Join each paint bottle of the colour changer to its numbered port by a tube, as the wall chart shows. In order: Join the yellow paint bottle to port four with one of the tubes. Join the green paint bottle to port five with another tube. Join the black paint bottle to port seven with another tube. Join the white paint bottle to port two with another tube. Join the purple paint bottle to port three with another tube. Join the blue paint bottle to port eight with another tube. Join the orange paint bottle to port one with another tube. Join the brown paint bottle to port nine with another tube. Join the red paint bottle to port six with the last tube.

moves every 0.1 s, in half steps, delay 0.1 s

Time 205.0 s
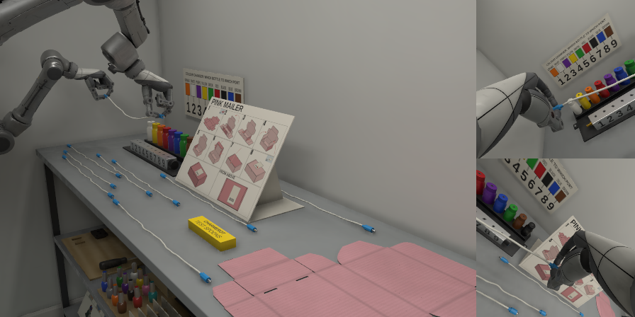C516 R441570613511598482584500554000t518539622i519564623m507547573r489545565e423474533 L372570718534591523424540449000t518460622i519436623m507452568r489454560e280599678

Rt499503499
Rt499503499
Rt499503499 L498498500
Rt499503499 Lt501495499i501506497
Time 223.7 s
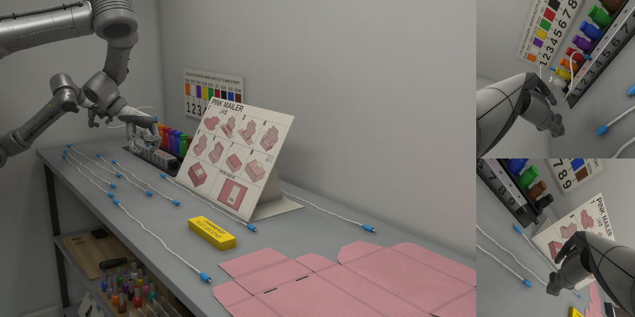C516 R432600599524589460585500553011t517531622i518570624m507547580r489544571e428499549 L368600705487586549416516449011t516469622i518431623m507453580r489457571e283609657

R499592464472500482500 L482592481513494536500e489504492
R500576470478500483500 L486574484510496528500
R498540484487500490500 L491538493504498515500
hold
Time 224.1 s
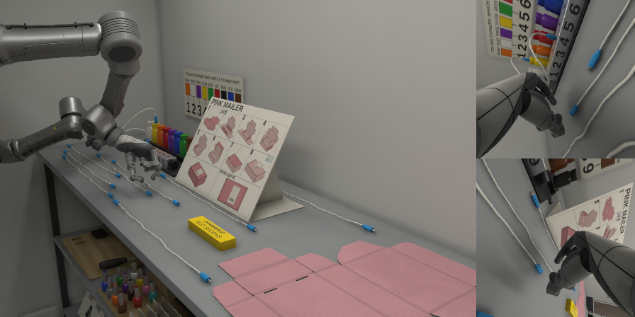C516 R433616593533578447585500552011t517531622i518570624m507547580r489544571e427510558 L365616702467577555415502447011t516469622i518431623m507453580r489457571e281609656

L498496498500500500500
hold
hold
hold
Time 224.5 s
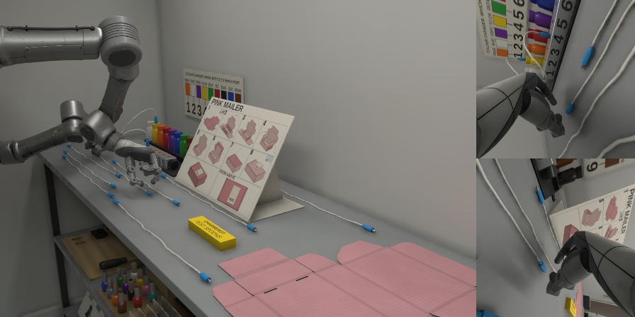C516 R433617592534577445585500552011t517531622i518570624m507547580r489544571e427512559 L365617702466576555415500447011t516469622i518431623m507453580r489457571e281610655

hold
R498498500 L498500502
R498498502
hold
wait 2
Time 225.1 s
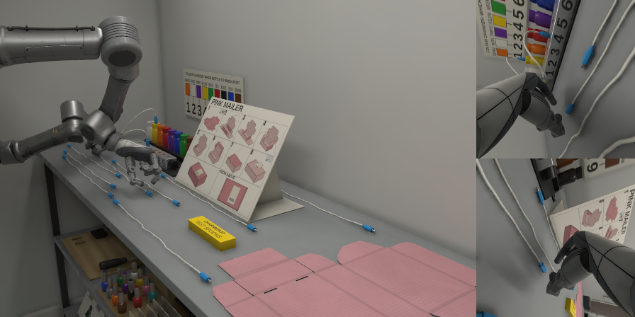C516 R433617592534577445585500552011t517531622i518570624m507547580r489544571e427512559 L364617702466576555415500447011t516469622i518431623m507453580r489457571e281610656

R498506498491498493500 L500506498511500508500
R498516500480498487500 L501516496520500513500
R498522502474496482500 L498520498526500516500
R497520504472496482500 L498522498526502516500
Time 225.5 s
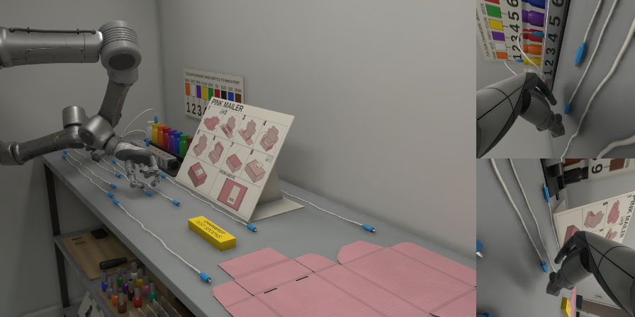C516 R433619592539569439585500553011t517531622i518570624m507547580r489544571e425515564 L365619702461568562415500447011t516469622i518431623m507453580r489457571e281609656

R498522502474496482500 L498524498526502516500
R498526500476498485500 L498526498522500515500
R498526498485498490500 L498524498515500510500
R498522498 L500520498
